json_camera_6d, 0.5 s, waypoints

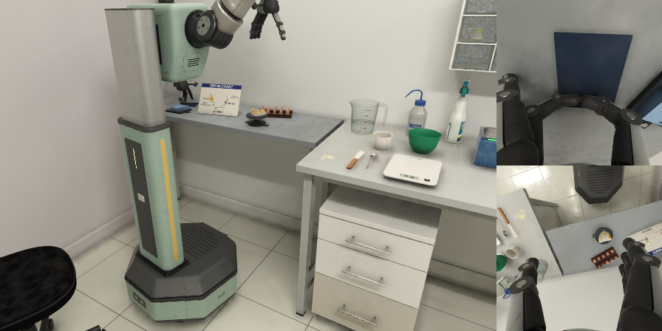R 85 -543 1485, 2 91 41, -75 -25 61, 126, tips 0 -75 145, 23 74 147, 0 74 147, -23 74 147. L -394 -385 2190, 2 89 46, -16 45 -88, 1, tips 0 11 129, 23 -93 137, 0 -8 131, -23 -94 137. Base. Camera 1350, -1 -91 -41
{"right": {"position": [0.085, -0.543, 1.485], "rotation": [-0.659, 0.323, -0.679, -0.751, -0.255, 0.609], "gripper": 0.126, "thumb": [0.000, -0.075, 0.145], "index": [0.023, 0.074, 0.147], "middle": [0.000, 0.074, 0.147], "ring": [-0.023, 0.074, 0.147]}, "left": {"position": [-0.394, -0.385, 2.190], "rotation": [0.986, 0.060, -0.153, -0.163, 0.453, -0.876], "gripper": 0.001, "thumb": [0.000, 0.011, 0.129], "index": [0.023, -0.093, 0.137], "middle": [0.000, -0.008, 0.131], "ring": [-0.023, -0.094, 0.137]}, "base": [0.000, 0.000, 0.000]}

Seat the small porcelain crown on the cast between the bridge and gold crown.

{"right": {"position": [0.085, -0.542, 1.484], "rotation": [-0.659, 0.324, -0.679, -0.751, -0.255, 0.608], "gripper": 0.126, "thumb": [0.000, -0.075, 0.145], "index": [0.023, 0.074, 0.147], "middle": [0.000, 0.074, 0.147], "ring": [-0.023, 0.074, 0.147]}, "left": {"position": [-0.394, -0.405, 2.180], "rotation": [0.986, 0.059, -0.153, -0.163, 0.453, -0.876], "gripper": 0.000, "thumb": [0.000, 0.006, 0.126], "index": [0.023, -0.085, 0.143], "middle": [0.000, 0.000, 0.126], "ring": [-0.023, -0.085, 0.142]}, "base": [0.000, 0.000, 0.000]}
